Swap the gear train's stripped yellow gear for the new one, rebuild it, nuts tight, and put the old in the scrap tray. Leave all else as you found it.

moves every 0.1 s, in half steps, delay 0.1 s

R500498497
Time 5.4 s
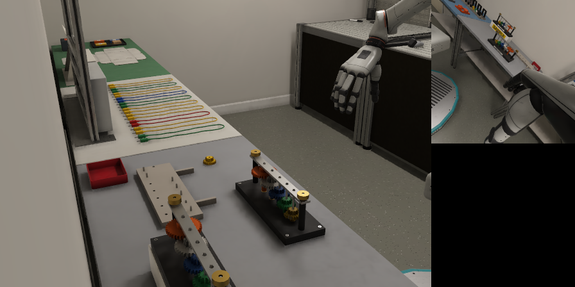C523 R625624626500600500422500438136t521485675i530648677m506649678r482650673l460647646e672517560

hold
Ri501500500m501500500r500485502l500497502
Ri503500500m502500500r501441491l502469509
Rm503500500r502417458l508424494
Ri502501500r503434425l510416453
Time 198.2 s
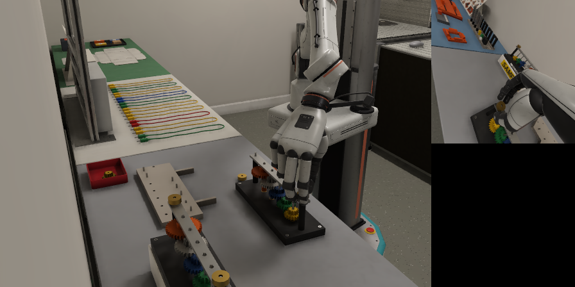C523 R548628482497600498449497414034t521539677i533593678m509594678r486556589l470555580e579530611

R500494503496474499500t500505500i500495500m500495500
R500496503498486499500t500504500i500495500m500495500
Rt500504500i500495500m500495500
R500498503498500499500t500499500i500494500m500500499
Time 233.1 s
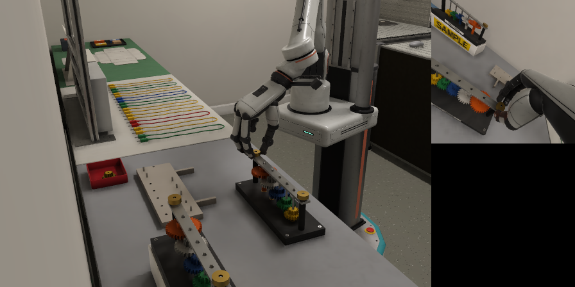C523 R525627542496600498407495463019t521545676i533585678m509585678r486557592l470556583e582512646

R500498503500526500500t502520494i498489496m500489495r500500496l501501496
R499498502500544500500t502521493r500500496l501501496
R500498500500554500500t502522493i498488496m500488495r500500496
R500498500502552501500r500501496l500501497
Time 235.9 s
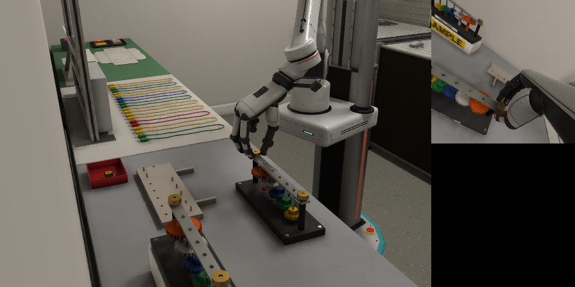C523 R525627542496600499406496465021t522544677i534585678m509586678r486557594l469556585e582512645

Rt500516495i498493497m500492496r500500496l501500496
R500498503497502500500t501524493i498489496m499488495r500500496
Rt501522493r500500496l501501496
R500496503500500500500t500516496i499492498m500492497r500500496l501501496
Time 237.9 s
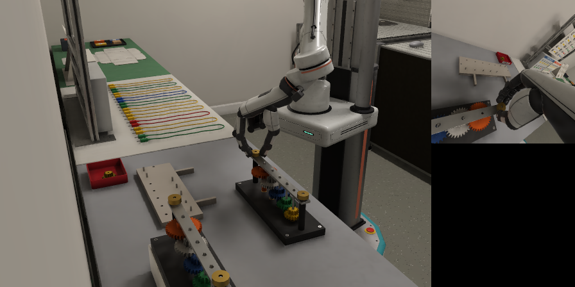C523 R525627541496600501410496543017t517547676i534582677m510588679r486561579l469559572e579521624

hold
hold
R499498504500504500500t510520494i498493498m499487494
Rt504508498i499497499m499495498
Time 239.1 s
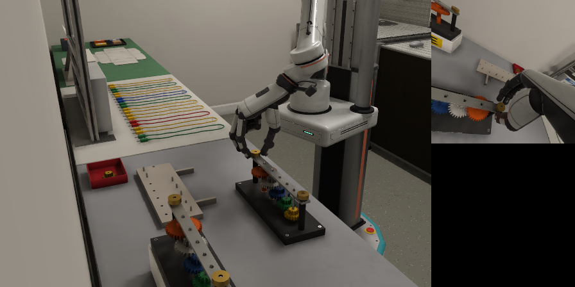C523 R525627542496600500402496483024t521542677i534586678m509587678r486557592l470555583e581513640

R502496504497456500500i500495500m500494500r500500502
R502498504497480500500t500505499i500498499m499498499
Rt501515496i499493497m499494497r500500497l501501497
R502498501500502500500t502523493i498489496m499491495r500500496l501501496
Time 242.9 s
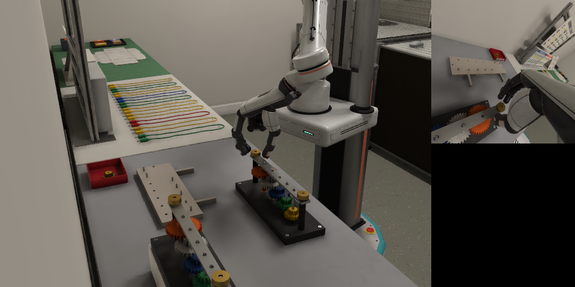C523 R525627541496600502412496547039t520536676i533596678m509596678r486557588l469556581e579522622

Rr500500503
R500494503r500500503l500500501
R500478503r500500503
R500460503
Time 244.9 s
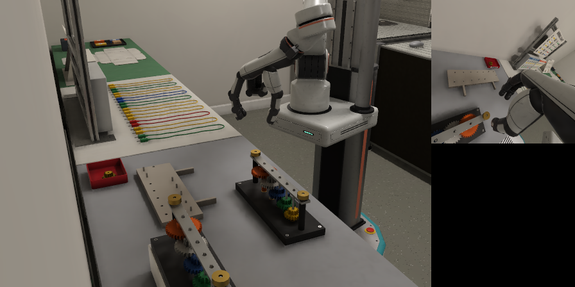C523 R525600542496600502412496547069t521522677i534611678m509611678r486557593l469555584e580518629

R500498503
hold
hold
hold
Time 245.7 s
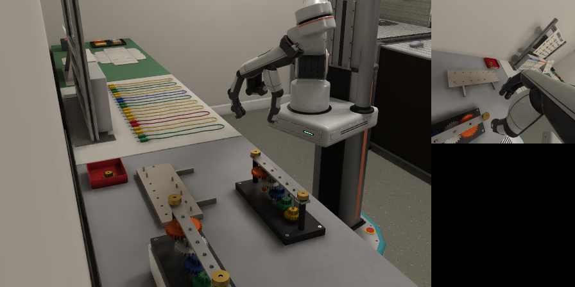C523 R525600541496600502412496547070t521521677i534612678m509612678r486557593l469555584e580518629

done
